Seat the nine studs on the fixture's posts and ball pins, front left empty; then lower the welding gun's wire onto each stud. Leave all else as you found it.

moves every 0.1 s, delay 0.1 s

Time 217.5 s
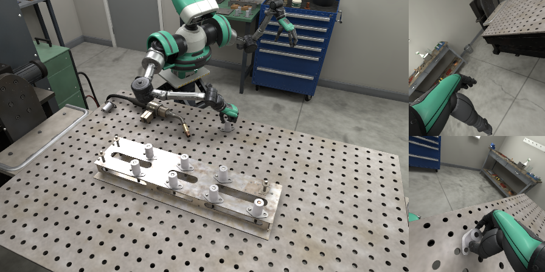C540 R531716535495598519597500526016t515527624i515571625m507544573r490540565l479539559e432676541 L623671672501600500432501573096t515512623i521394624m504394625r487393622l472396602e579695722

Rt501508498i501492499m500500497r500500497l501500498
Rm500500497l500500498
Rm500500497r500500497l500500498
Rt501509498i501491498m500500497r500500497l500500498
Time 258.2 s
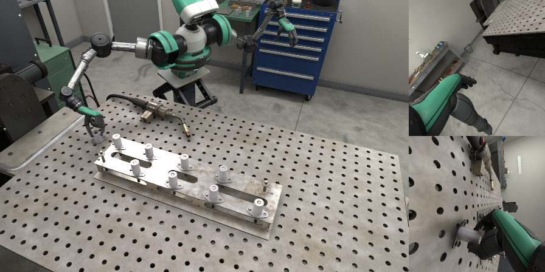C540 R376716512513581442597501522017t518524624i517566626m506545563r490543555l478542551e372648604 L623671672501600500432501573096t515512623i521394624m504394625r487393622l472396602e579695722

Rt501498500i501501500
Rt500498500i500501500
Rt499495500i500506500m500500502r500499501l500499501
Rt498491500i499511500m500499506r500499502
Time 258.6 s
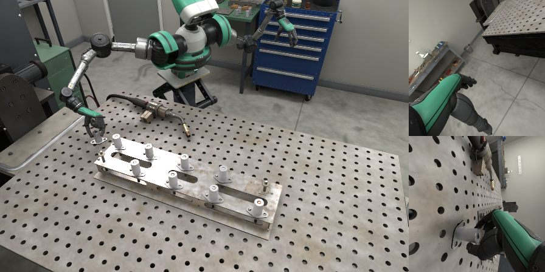C540 R376717511513581442597501522022t519520624i517569626m506545563r490543556l478541551e372648603 L623671672501600500432501573096t515512623i521394624m504394625r487393622l472396602e579695722

Rt497493500i498510500m500498507r500498506l500499504
Rt497497500m500499507r500499504
Rm500500505r500498507l501499506
R500499500502502500500m500501504r500499505
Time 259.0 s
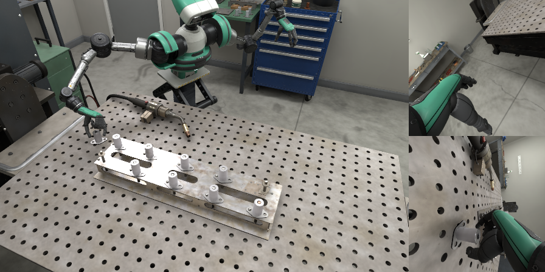C540 R376717511513581442597501522032t516514624i516579626m506543571r490541561l478540555e372648603 L623671672501600500432501573096t515512623i521394624m504394625r487393622l472396602e579695722

R500497500506505500500r500499504l501499504
R501495499510509500500r500500502e502492497
R501495499512511500500
R501495499514513500500
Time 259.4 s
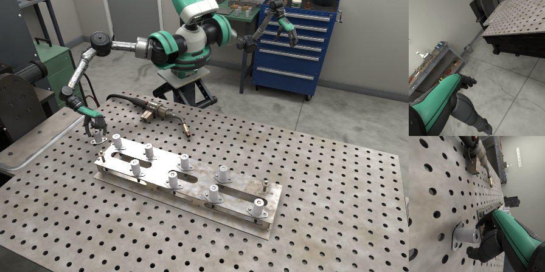C540 R376716511508586449599499514032t515514624i515579626m506544574r490540566l479539559e372646603 L623671672501600500432501573096t515512623i521394624m504394625r487393622l472396602e579695722

R500494499515513500500
R501494499515513500500
R501494499514513500500
R501495499513512500500
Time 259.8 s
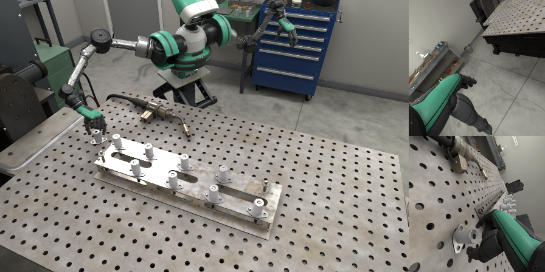C540 R376714512501595468600498495032t515514624i515579626m506544574r490540566l479539559e374640599 L623671672501600500432501573096t515512623i521394624m504394625r487393622l472396602e579695722

R500496500512511500500
R500497500508507500500
R500498500504503500500
hold
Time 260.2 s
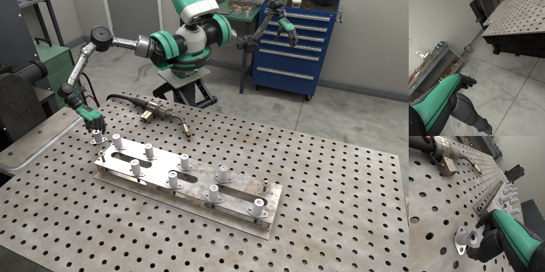C540 R376713512497598482598499482032t515514624i515579626m506544574r490540566l479539559e376636595 L623671672501600500432501573096t515512623i521394624m504394625r487393622l472396602e579695722

hold
hold
R498503501501500500500
R497506502502499500500t500503500i500497500
R497508502503499500500t500505500i500495500
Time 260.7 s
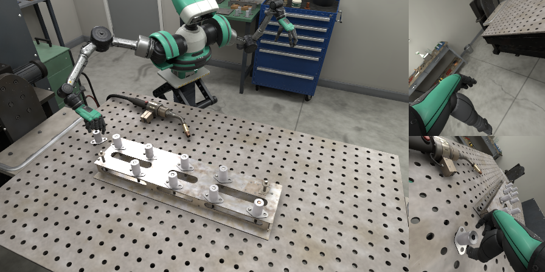C540 R376713512497599483598499482032t515514624i515579626m506544574r490540566l479539559e377636594 L623671672501600500432501573096t515512623i521394624m504394625r487393622l472396602e579695722

R498508501i500494500
R499506501t500505500i500493500
R500504500501499500500t500504500i500493500
Rt500504500i500493499
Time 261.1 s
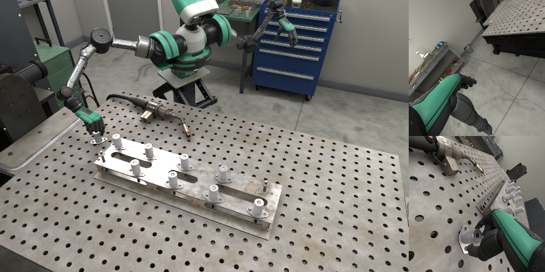C540 R375716513498599486599500483022t515521624i515571626m506544574r490540566l479539559e377638592 L623671672501600500432501573096t515512623i521394624m504394625r487393622l472396602e579695722

Rt500504500i500498499
Rt499504500
Rt500501500i500498500
Rt500506498i500491498m500500499r500500499l500500499
R500499500t501512497i502485496m500500497r500500497l500500497
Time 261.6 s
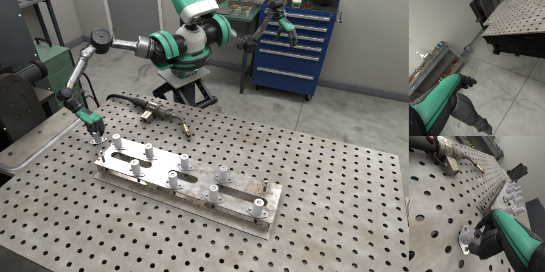C540 R375716513498599486599500483018t515523625i515569625m506544574r490540566l479539559e377638592 L623671672501600500432501573096t515512623i521394624m504394625r487393622l472396602e579695722

R500498501t501516496i502482495l501500497
R500497501499501500500t501516496i502484496m500500497r500500497
R500496501t501517496m500500497r500500497l501501498
R501491500m500500497l501501498
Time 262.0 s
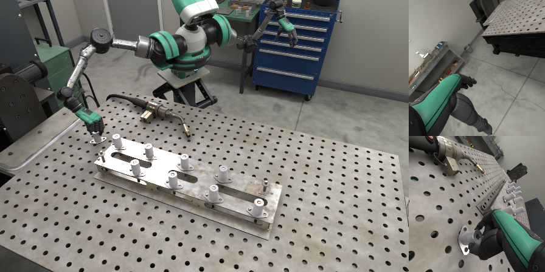C540 R375716513498599486598500483016t515524624i515566625m506544570r490540562l479539556e377638592 L623671672501600500432501573096t515512623i521394624m504394625r487393622l472396602e579695722

R501484500m500500497r500500497l500500498
R501476500m500500497r500500497l500500498
R501470500
R501469500m500500497r500501498l500501498
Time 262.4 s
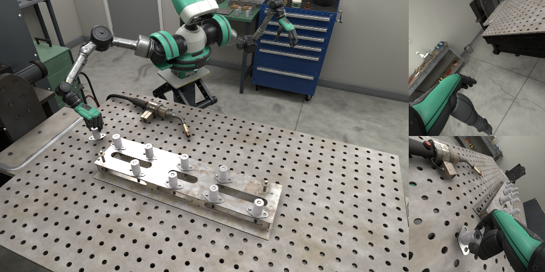C540 R375709513497599486598500483016t515524624i515566625m506544566r490540559l479540553e377635594 L623671672501600500432501573096t515512623i521394624m504394625r487393622l472396602e579695722

R502472499
R501482499
Rm500501498r500501499l500501499
hold
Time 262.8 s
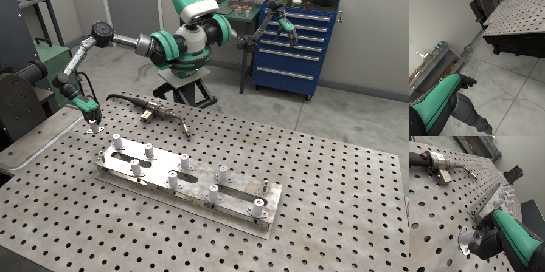C540 R376700513497599486598500483016t515524624i515566625m506544564r490541558l479541552e378631595 L623671672501600500432501573096t515512623i521394624m504394625r487393622l472396602e579695722

hold
Rr499501499
R501498499
R506493491500504500500e500500498
R512486482500509500500e503496496
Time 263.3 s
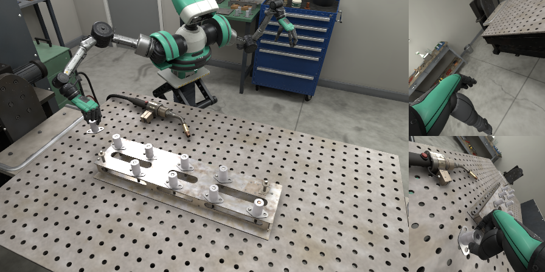C540 R376699512498599486598500482017t515524624i515566625m506545562r490542556l478541551e378631595 L623671672501600500432501573096t515512623i521394624m504394625r487393622l472396602e579695722

R518480472500514500500e506491492
R521476466501518501500e510488488
R523474463500519500500
R524474463500519500500
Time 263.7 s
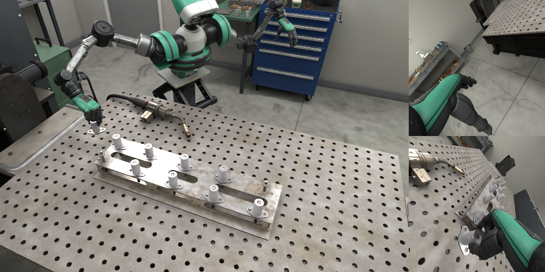C540 R383691500494599488592501462017t515524624i515566625m506545562r490542556l478541551e382627590 L623671672501600500432501573096t515512623i521394624m504394625r487393622l472396602e579695722

R523473463499519500500
R522474462500519500500
R520480461499519500500
R518487459499519500500
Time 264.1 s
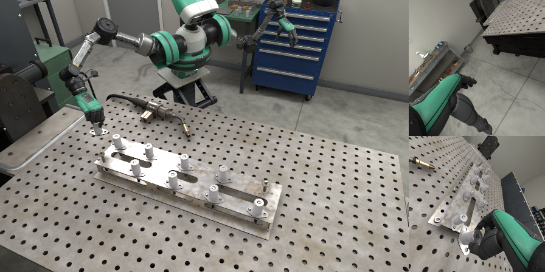C540 R392681485491599491579501439017t515524624i515566625m506545562r490542556l478541551e389622581 L623671672501600500432501573096t515512623i521394624m504394625r487393622l472396602e579695722

R513496457499519500500
R509503457499518499500
R506511465498514499500
R503515476498510500500
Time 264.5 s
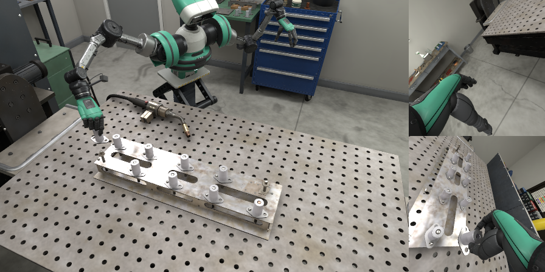C540 R398680468490599493561501421017t515524624i515566625m506545562r490542556l478541551e397623569 L623671672501600500432501573096t515512623i521394624m504394625r487393622l472396602e579695722

R501516488
R500514496499502501500
R500509500
hold
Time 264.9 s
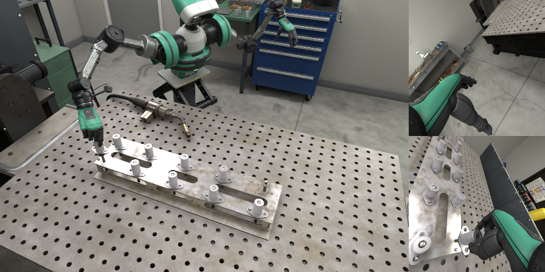C540 R399686463489599493556500417017t515524624i515566625m506545562r490542556l478541551e398625567 L623671672501600500432501573096t515512623i521394624m504394625r487393622l472396602e579695722

hold
R500499500
hold
R500500500500500499500
